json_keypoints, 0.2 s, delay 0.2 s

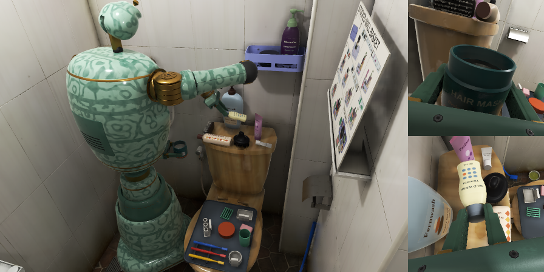R 416 -254 474, 26 -55 -80, -90 -44 1, 23. L 287 -42 238, 46 -89 0, -89 -46 -1, 76. Base. Camera -608 -885 1228, 64 49 -60, 56 -83 -7
{"right": {"points": [385.2, -187.8, 569.4, 435.7, -244.1, 473.8, 396.7, -263.1, 474.2]}, "left": {"points": [231.8, 64.5, 238.3, 244.6, -64.1, 238.0, 329.7, -19.8, 238.7]}, "base": [0.0, 0.0, 0.000]}

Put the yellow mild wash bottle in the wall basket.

{"right": {"points": [395.5, -222.1, 689.0, 416.2, -274.1, 582.3, 396.3, -275.8, 581.2]}, "left": {"points": [231.8, 64.6, 238.5, 248.9, -61.7, 238.2, 325.2, -22.1, 239.0]}, "base": [-0.1, 0.0, 0.000]}
